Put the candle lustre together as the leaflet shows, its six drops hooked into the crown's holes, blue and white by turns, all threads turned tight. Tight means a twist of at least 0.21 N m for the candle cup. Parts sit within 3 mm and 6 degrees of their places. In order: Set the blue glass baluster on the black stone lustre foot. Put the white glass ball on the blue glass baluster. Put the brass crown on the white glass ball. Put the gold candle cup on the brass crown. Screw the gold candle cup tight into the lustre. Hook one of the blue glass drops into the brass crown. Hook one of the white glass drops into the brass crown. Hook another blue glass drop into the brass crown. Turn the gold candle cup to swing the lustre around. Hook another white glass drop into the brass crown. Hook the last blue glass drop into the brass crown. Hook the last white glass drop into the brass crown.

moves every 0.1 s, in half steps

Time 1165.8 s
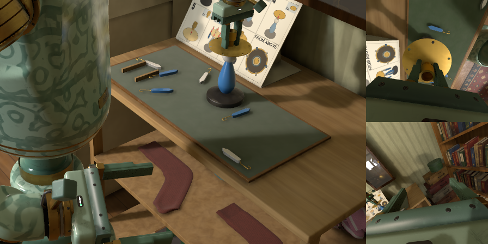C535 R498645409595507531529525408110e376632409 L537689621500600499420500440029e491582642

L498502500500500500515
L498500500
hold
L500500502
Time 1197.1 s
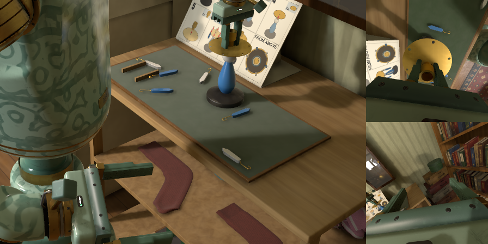C535 R498645409595507531529525408110e376632409 L537689621500600499420500440040e492581642

L500500502
hold
L500500500500500500460
L500500500500500500460
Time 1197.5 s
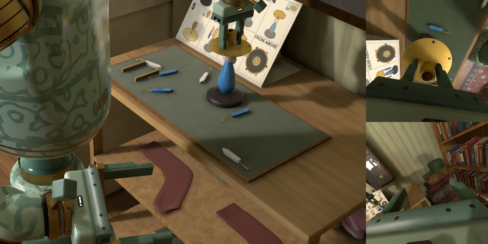C535 R498645409595507531529525408110e376632409 L537689622500600499420500440036e492581642

L500500500500500500465
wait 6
L500502500
hold
hold
L500502500500500500515
hold
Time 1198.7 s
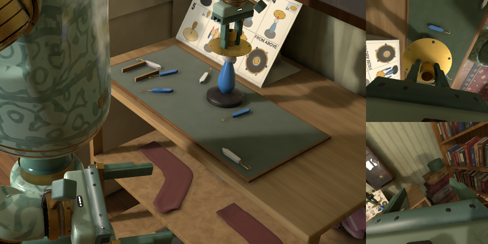C535 R498645409595507531529525408110e376632409 L537689621500600499420500440044e492581642

hold
L500500500
L500500500500500500460
L500500500498500500460
L500500500498500498460
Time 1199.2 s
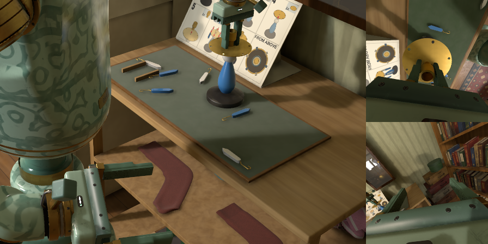C535 R498645409595507531529525408110e376632409 L537689621500600499420499440029e492581642

L500500500500500498490
L500500500500500500490
L498500500500500500490
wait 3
L500502500
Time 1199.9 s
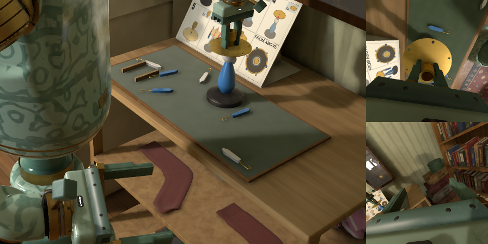C535 R498645409595507531529525408110e376632409 L537689621500600499420500440029e491581642

hold
hold
hold
L498502500500500500515
hold
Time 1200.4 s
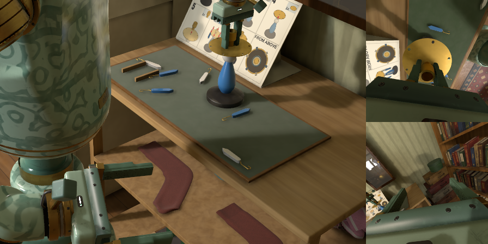C535 R498645409595507531529525408110e376632409 L537689621500600499420500440040e491581642

hold
L500500502
L500500502500500500460
L500500500500500500460
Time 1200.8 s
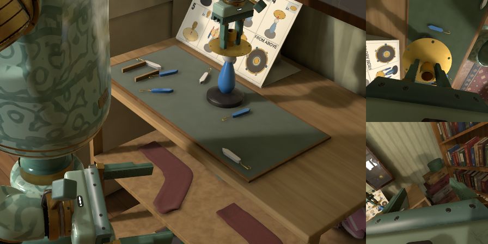C535 R498645409595507531529525408110e376632409 L537689621500600499420500440029e491581642

L500500500500500500461
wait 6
L500502500
hold
hold
L500502500500500500515
hold
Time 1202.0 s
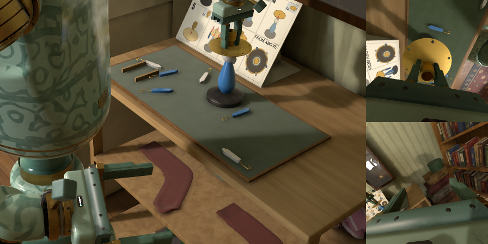C535 R498645409595507531529525408110e376632409 L537689621500600499420500440043e491581642

L500500500
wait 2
L500500500500500500460
L500500500500500500460
L500500500500500500465
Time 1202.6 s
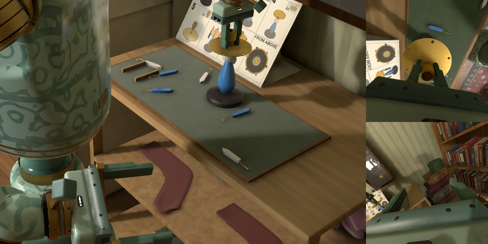C535 R498645409595507531529525408110e376632409 L537689621500600499420500440029e492581642

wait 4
L500502500
hold
hold
L500502500500500500515
hold
L500500500
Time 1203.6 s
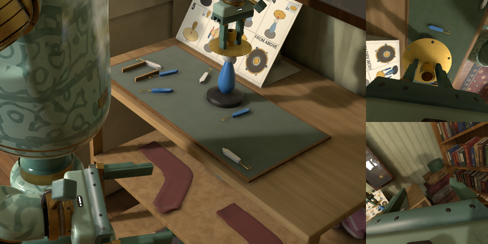C535 R498645409595507531529525408110e376632409 L537689621500600499420500440044e492581642

hold
hold
L498500500500500500460
L498500500500500500460
L500500500500500500460
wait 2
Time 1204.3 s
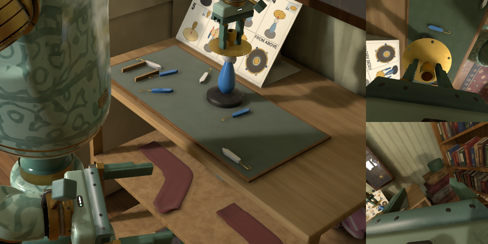C535 R498645409595507531529525408110e376632409 L537689621500600499420500440039e492581642

hold
L500500500500500500471
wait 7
L500502500
hold
hold
L500502500500500500515
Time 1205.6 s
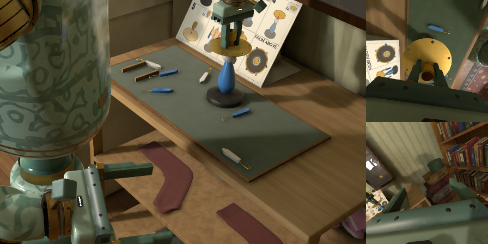C535 R498645409595507531529525408110e376632409 L537689621500600499420500440032e492581642

L498500500
hold
hold
L500500500
L500500500500500500460
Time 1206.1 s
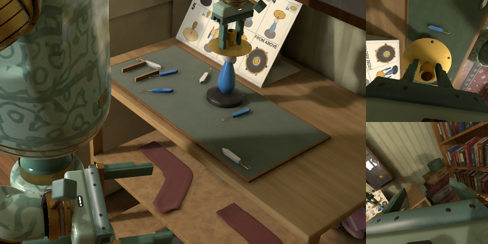C535 R498645409595507531529525408110e376632409 L537689621500600499420500440044e492581642

L500500500500500500460
L500500500500500500471
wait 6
L500502500
hold
hold
L500502500500500500515
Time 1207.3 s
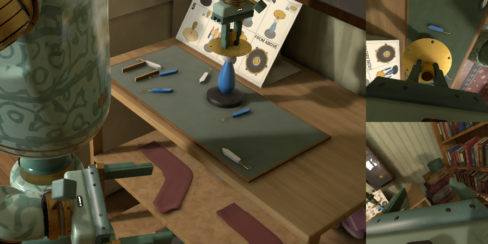C535 R498645409595507531529525408110e376632409 L537689621500600499420500440029e492581642

hold
L500500500
hold
hold
L498500500500500500460
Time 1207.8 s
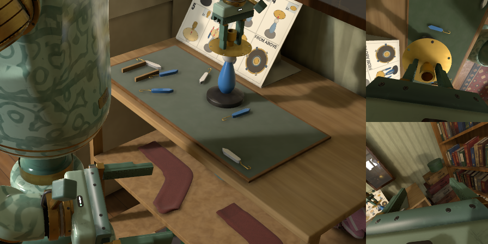C535 R498645409595507531529525408110e376632409 L537689621500600499420500440044e492581642

L498500500500500500460
L500500500498500500461
hold
hold
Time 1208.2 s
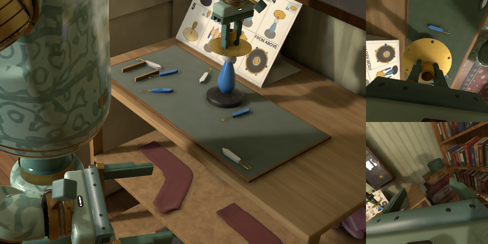C535 R498645409595507531529525408110e376632409 L537689621500600499420499440029e492581642

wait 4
L500502500
hold
hold
L500502500500500500515
hold
L498500500
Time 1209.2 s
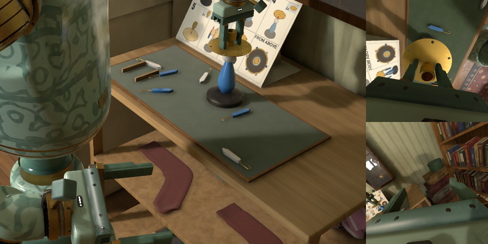C535 R498645409595507531529525408110e376632409 L537689621500600499420500440044e492581642

L498500500
hold
L500500500500500500460
L500500500500500500460
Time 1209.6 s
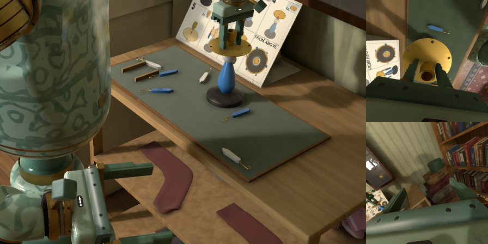C535 R498645409595507531529525408110e376632409 L537689621500600499420499440030e492581642

L500500500500500500471
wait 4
L500502500
hold
hold
hold
L500502500500500500515
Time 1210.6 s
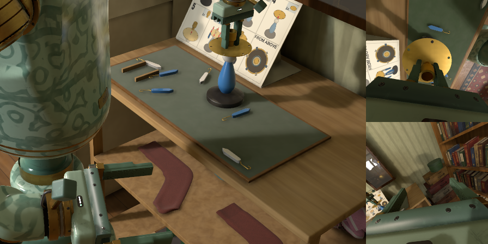C535 R498645409595507531529525408110e376632409 L537689621500600499420499440029e492581642

hold
L498500500
hold
L500500502500500498460
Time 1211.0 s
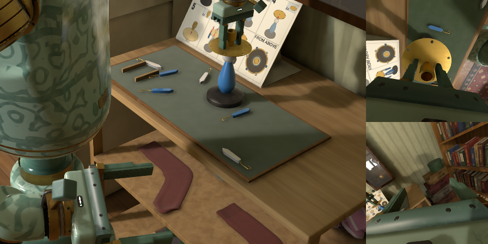C535 R498645409595507531529525408110e376632409 L537689621500600499420499440044e492581642

L500500500500500500460
L500500500500500500460
L500500500500500500490
L500500500500500500490e495506505
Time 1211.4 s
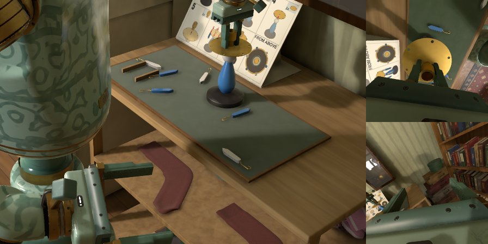C535 R498645409595507531529525408110e376632409 L537689621500600499420500440029e492581642

L500500500500500500490
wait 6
L500502500
hold
hold
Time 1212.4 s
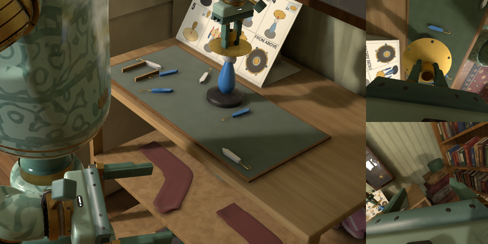C535 R498645409595507531529525408110e376633409 L537689621500600499420500440029e491582643

L500502500500500500515
L500500500
hold
hold
L500500500500500500460
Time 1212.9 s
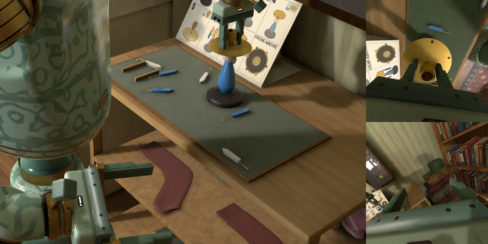C535 R498645409595507531529525408110e376633409 L537689621500600499420500440044e491582642

L500500500500500500460
L500500500500500500461
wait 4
L500502500
hold
hold
L500502500500500500515
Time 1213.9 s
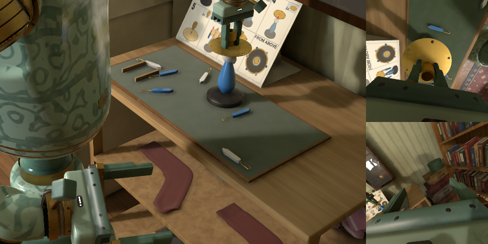C535 R498645409595507531529525408110e376633409 L537689621500600499420500440029e491582642

hold
hold
L498500500
L498500500500500500460
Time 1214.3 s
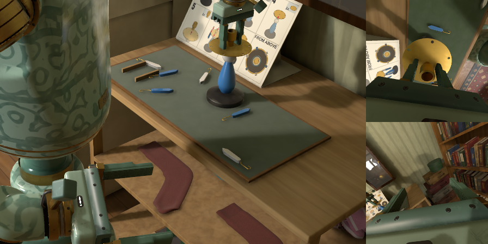C535 R498645409595507531529525408110e376633409 L537689621500600499420500440044e491582642

L498500500500500500460
L500500500500500500460
L500500500498500500490
L500500500500500500490
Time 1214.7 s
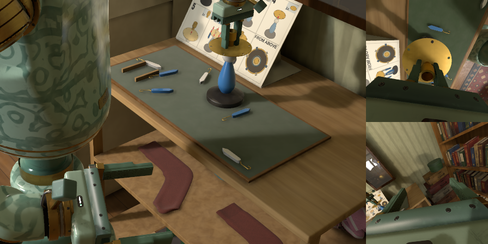C535 R498645409595507531529525408110e376633409 L537689621500600499420500440029e491582642

L500500500500500500490
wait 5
L500502500
hold
hold
L500502500500500500515
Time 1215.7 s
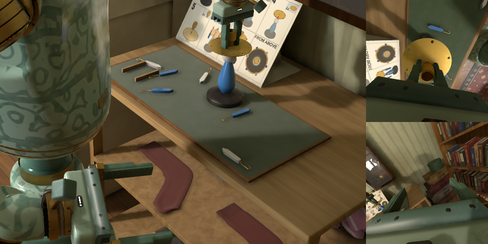C535 R498645409595507531529525408110e376633409 L537689621500600499420500440030e491582642

hold
L498500500
hold
hold
hold
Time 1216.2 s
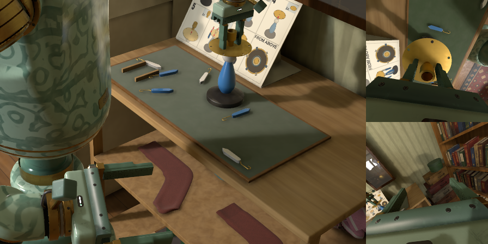C535 R498645409595507531529525408110e376633409 L537689621500600499420500440044e491582642

L500500500500500500460
L500500500500500500460
L500500500500500500471
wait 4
L500502500
hold
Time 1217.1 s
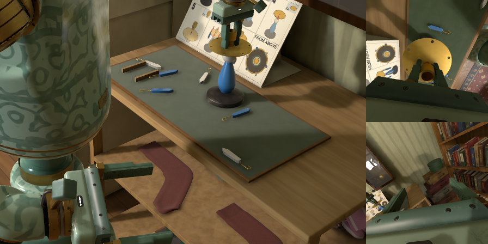C535 R498645409595507531529525408110e376633409 L537689621500600499420500440029e491582642

hold
hold
L500502500500500500515
hold
L500500500
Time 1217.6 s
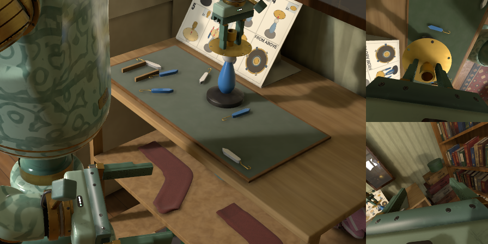C535 R498645409595507531529525408110e376633409 L537689621500600499420500440044e491582642

hold
L500500500500500498460
L500500500500500498460
L500500502498500500469
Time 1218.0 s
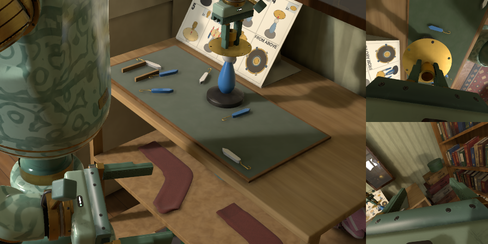C535 R498645409595507531529525408110e376633409 L537689621501600499420500440029e491582642

hold
L498500500500500500500
hold
hold
